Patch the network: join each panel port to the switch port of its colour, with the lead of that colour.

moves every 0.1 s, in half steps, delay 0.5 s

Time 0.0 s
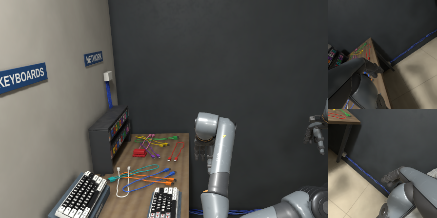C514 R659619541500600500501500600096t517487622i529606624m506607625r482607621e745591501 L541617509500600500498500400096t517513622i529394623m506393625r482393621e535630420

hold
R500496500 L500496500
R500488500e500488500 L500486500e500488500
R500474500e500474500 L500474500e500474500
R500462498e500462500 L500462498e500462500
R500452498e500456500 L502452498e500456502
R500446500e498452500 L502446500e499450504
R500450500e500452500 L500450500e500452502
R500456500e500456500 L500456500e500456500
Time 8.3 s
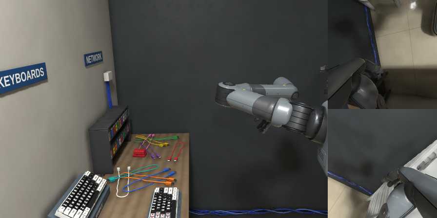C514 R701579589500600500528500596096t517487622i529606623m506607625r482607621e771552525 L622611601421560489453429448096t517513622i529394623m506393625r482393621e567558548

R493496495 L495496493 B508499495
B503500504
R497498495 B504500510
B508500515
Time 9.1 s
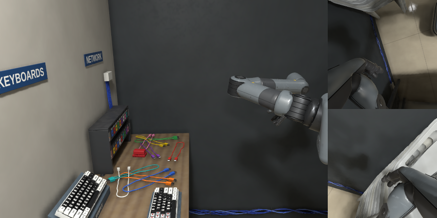C514 R723579606500600500539500592096t517487622i529606623m506607625r482607621e787551536 L646611628420560498448428454096t517513622i529394623m506393625r482393621e588558586

B524501545
B527501551
R500500502 L498500502500498500500 B530501556
R498500502 B532502560
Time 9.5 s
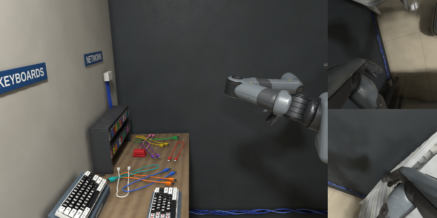C514 R717579614500600500533500594096t517487622i529606623m506607625r482607621e786552546 L639611630420560493451429450096t517513622i529394623m506393625r482393621e585558585

B535502567
B537503570
B539503571
B541503575
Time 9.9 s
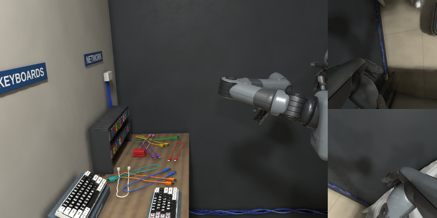C514 R704579628500600500520500598096t517487622i529606623m506607625r482607621e781551569 L624611634422560482458429444096t517513622i529394623m506393625r482393621e577558582

B543503577
B545504580
B546504583
R496500499 B547504584
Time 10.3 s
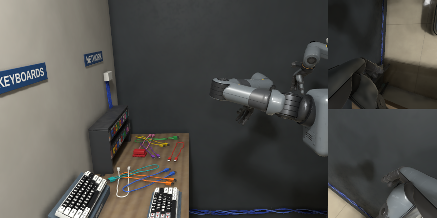C514 R681579646500600500501500600096t517487622i529606623m506607625r482607621e769551601 L601611636427560467470429437096t517513622i529394623m506393625r482393621e566558576

B548504584
B548505585
L500500498 B548505586
B548505584
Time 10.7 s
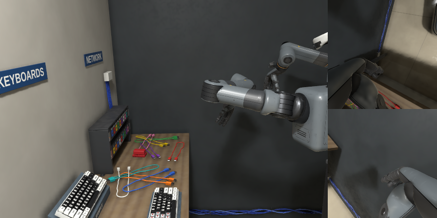C514 R650579661500600500478500598096t517487622i529606623m506607625r482607621e747551637 L575611633437560451485429431096t517513622i529394623m506393625r482393621e555558567

B549505583
B549505584
B548504582
B547504579
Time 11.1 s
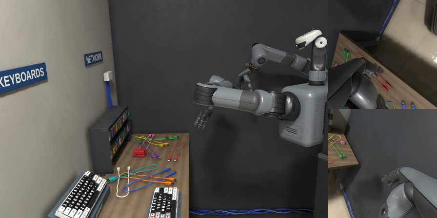C514 R613579668500600500453500588096t517487622i529606623m506607625r482607621e712551670 L548611622452560436504429430096t517513622i529394623m506393625r482393621e545558553

B545504579
B544504580
B543504576
B542504572
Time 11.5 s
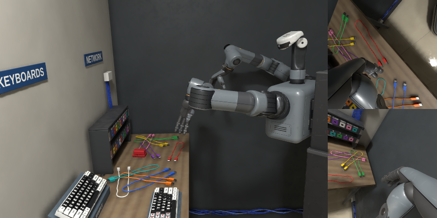C514 R574579666500600500432500573096t517487622i529606623m506607625r482607621e670551694 L523611604470560426521429433096t517513622i529394623m506393625r482393621e539558537

B539504567
B538503564
B535503559
B532503555
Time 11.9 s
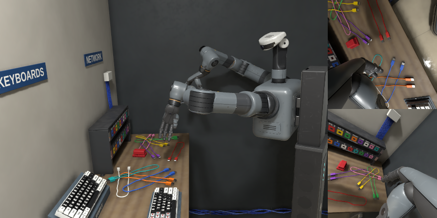C514 R540579655500600500416500555096t517487622i529606623m506607625r482607621e626551705 L506611583488560421537429440096t517513622i529394623m506393625r482393621e537558521

R502498500 B530503552
B527502544
B525502537
R504500503 L502498502 B522502532
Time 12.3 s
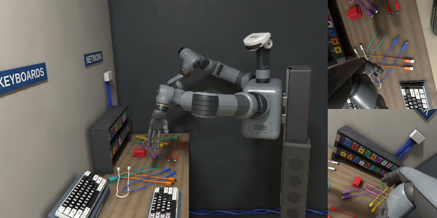C514 R516579641500600500408500538096t517487622i529606623m506607625r482607621e585551706 L496611564503560420547429448096t517513622i529394623m506393625r482393621e538558507

B518502528
L502498502 B515501523
R502498500 B512501518
B509501514
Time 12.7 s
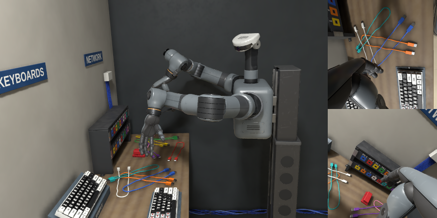C514 R495579623500600500402500520096t517487622i529606623m506607625r482607621e555551700 L490611543518560422556429458096t517513622i529394623m506393625r482393621e542558496

L500500502500502500500 B506501510
R502500502 L500500502 B503501505
hold
hold
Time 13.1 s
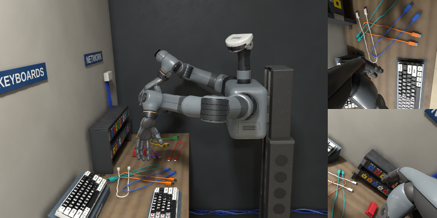C514 R486579613500600500401500512096t517487622i529606623m506607625r482607621e537551695 L488611533525560424560429463096t517513622i529394623m506393625r482393621e544558491

hold
hold
L500500500
hold
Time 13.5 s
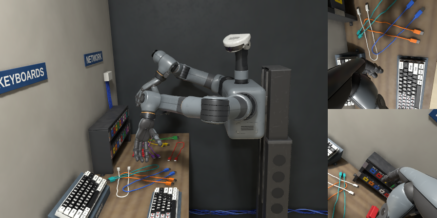C514 R484579611500600500400500510096t517487622i529606623m506607625r482607621e531551693 L487611531526560425560429464096t517513622i529394623m506393625r482393621e544558489

hold
hold
hold
B500500500
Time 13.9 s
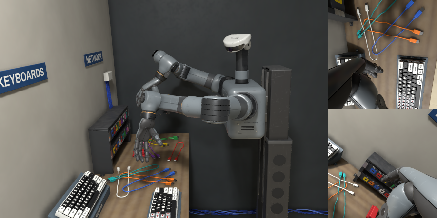C514 R484579611500600500400500509096t517487622i529606623m506607625r482607621e531552694 L487611531526560424560429464096t517513622i529394623m506393625r482393621e544558489

Rm500496500
Rm500476498r501485501
Rm500450481r504457493
Ri500499500m500446457r505439466
Rm500467458r503453449
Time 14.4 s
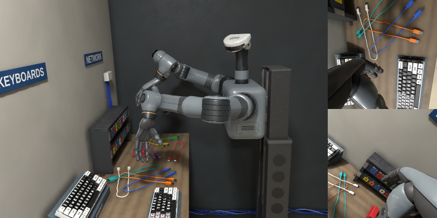C514 R484579611500600500400500509096t517487622i529606623m506607625r482607621e531552693 L487611531526560425560429464096t517513622i529394623m506393625r482393621e545558489

Rm500488475r501479459
hold
Rm500499495r500499494
Rt509502501i500496501r500501496
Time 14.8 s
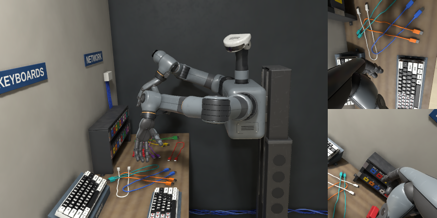C514 R484579611500600500400500509082t517487622i529606624m506566613r485574618e531552693 L487611531526560425560429464096t517513622i529394623m506393625r482393621e545558489

Rt509516502i499489502m500500497r500501497
Rt506525503i498481503
Rt501532502i498481502
Rt500526499i498481500
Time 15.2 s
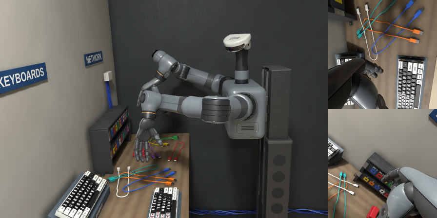C514 R484579611500600500400500509071t517487622i529605624m506544579r487540570e531552693 L487611531526560425560429464096t517513622i529394623m506393625r482393621e545558489

Ri498481499
Ri498483498
Rt500503500
hold
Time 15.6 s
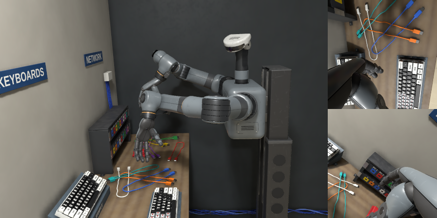C514 R484579611500600500400500509044t525506625i527590626m506544575r487540567e531552693 L487611531526560425560429464096t517513622i529394623m506393625r482393621e545558489

Ri500499500
hold
hold
hold
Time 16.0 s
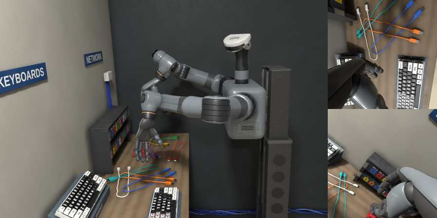C514 R484579611500600500400500509012t525527624i525566625m506544575r487540567e531552693 L487611531526560425560429464096t517513622i529394623m506393625r482393621e545558489

R504524491503498494500 L499486496500510500500
R508550479506494491500 L498470489500522500500
R501570472510486500500 L498450479500536500500
R491574470516478515500 L497434473500548500500
R482560476519470532500 L497432473500552500500
R475544481519464544500 L496436475500552500500
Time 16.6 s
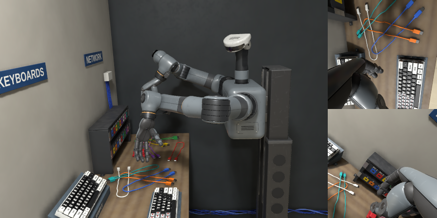C514 R484579611501600500400501509010t525528624i525564625m506544575r487540567e531552693 L487611531526560424560429464096t517513622i529394623m506393625r482393621e545558489

R472532487518460546500 L497456483498544500500
R474528489520456546500 L498476489498530500500
R477528492521454542500 L497492495500516500500
R479532492519452540500
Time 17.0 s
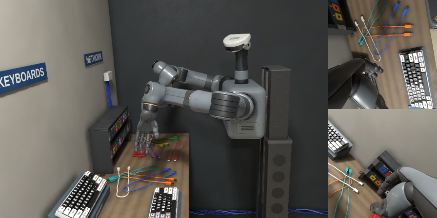C514 R483594605495599510400496497010t525528624i525564625m506544575r487540567e528555690 L485599526502560420546429447096t517513622i529394623m506393625r482393621e552554486

R484538497518448534500
R489548502518446524500
R493562515511450506500
R497574528500462488500
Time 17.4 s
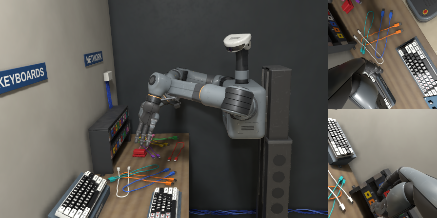C514 R476601602459590516413466464010t525528624i525564625m506544575r487540567e529557692 L484591523480560423530429437096t517513622i529394623m506393625r482393621e561551484

R499576540486482467500
R499574549476500451500
R499562551469514446500
R497552548467524447500
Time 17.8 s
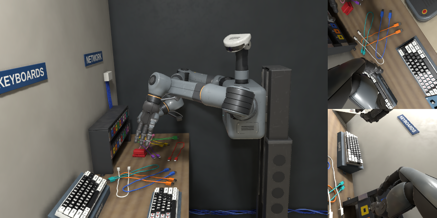C514 R472610601437577507441458431010t525528624i525564625m506544575r487540567e533560700 L484591523479560423529429436096t517513622i529394623m506393625r482393621e562551483

R496546546466530449500
R496542546468534454500
R496540546469538456500
R495540548469540458500
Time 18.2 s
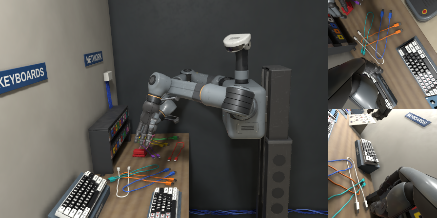C514 R473626609458591492439465429010t525528624i525564625m506544575r487540567e540562708 L484591523479560423529429436096t517513622i529394623m506393625r482393621e562551483

R494544556472540462500
R493548564477538467500
R493544562487528479500
R495538552498516489500
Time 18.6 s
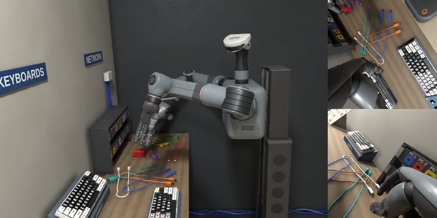C514 R473636619489596475414478453010t525528624i525564625m506544575r487540567e543564712 L484591523479560423529429436096t517513622i529394623m506393625r482393621e562551483

R497522530503508496500
hold
hold
hold
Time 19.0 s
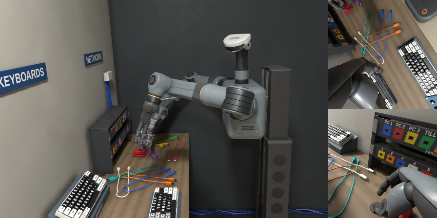C514 R472646630505591458402497483010t525528624i525564625m506544575r487540567e548569716 L484591523479560423529429436096t517513622i529394623m506393625r482393621e562551483

R517504507
R534510516
R541514522
R539518519
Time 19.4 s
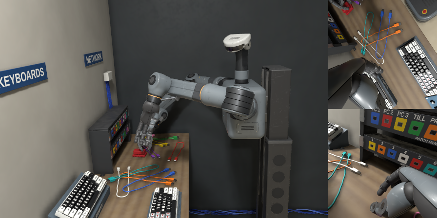C514 R471649635505591458401500488010t525528624i525564625m506544575r487540567e549571718 L484591523479560423529429436096t517513622i529394623m506393625r482393621e562551483

R526526511500498500500
R511534504 L500500500
R502530500
R500522500
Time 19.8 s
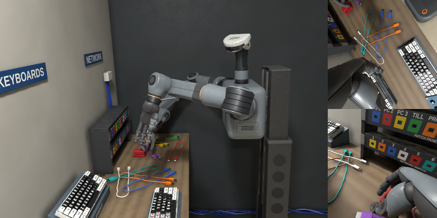C514 R476651638505591458401500488010t525528624i525564625m506544575r487540567e552570719 L484591523479560423529429436096t517513622i529394623m506393625r482393621e562551483

R503516494
R506516489e491504494
R507514483t500499500e489504494
R504504480t500497500e491502494
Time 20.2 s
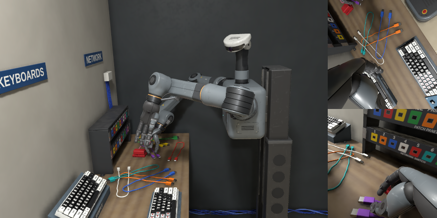C514 R480657640505591458401499487010t525528624i525564625m506544575r487540567e555572721 L484591523479560423529429436096t517513622i529394623m506393625r482393621e562551483

R504502489t500499500
R505504497
R502504500
hold
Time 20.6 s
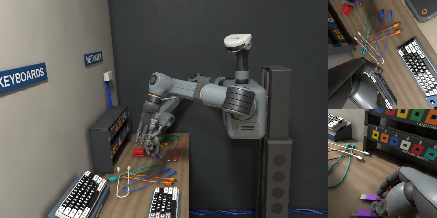C514 R481659638505591458401499487008t525529624i525564625m506544575r487540567e554573721 L484591523479560423529429436096t517513622i529394623m506393625r482393621e562551483

hold
Rt500501500
Rt499501500i499494500
Rt499509500i499486496
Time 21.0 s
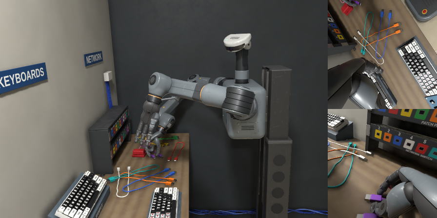C514 R482659636505591458401499487010t525528624i525564625m506544575r487540567e553574720 L484591523479560423529429436096t517513622i529394623m506393625r482393621e562551483

Rt498512500i499485496
Rt497512499i499486494
Rt496512498i499483492
hold
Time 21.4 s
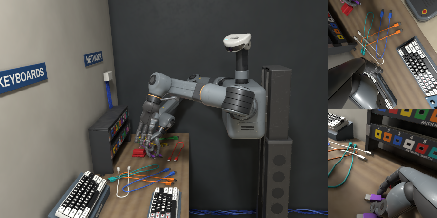C514 R482660636505591458401500487010t526528624i525564625m506544575r487540567e553574720 L484591523479560423529429436096t517513622i529394623m506393625r482393621e562551483

R500506502t496512498
Ri499484492
Rt498512497i499484491
hold
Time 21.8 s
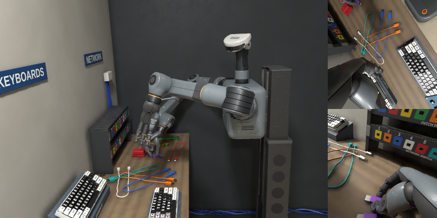C514 R482659636505591458401500487004t525530626i524556624m506544575r487540567e553573720 L484591523479560423529429436096t517513622i529394623m506393625r482393621e562551483

Rt499512497i498484491
Rt500513497i499485492
Ri499486493
Rt501513498i499487494
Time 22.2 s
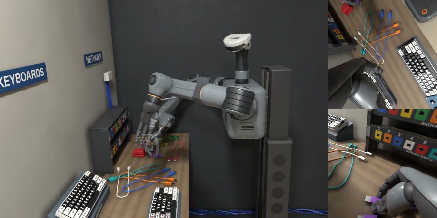C514 R481659636505590458401500487004t523529626i524554623m506544575r487540567e552573720 L484591523479560423529429436096t517513622i529394623m506393625r482393621e562551483

Rt500491499i500506499
Rt500483497i501508500
Rt501486497i501508500
Rt500487497i501511501
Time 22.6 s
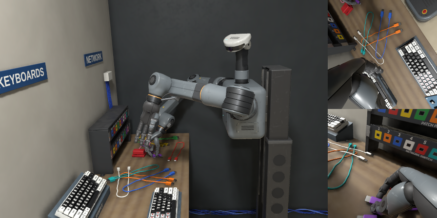C514 R481659636505590458401500487005t523527626i524553622m506544575r487540567e552573720 L484591523479560423529429436096t517513622i529394623m506393625r482393621e562551483

Rt499489499i501505501
Rt497489501i500502501
Rt495495502i500498500
Rt494498502
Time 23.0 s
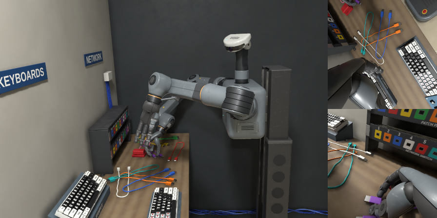C514 R481659636505591458401500487016t525519624i525559621m506544575r487540567e552573720 L484591523479560423529429436096t517513622i529394623m506393625r482393621e562551483

Rt493500501i500499500
hold
hold
hold
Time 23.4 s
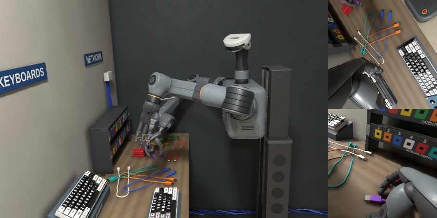C514 R481660636505591458401500487031t524507623i525565623m506544575r487540567e552574720 L484591523479560423529429436096t517513622i529394623m506393625r482393621e562551483

R499504504501500496500t497499500
R497502504501500494500t499499500
R498502502t501499500
Rt504499500
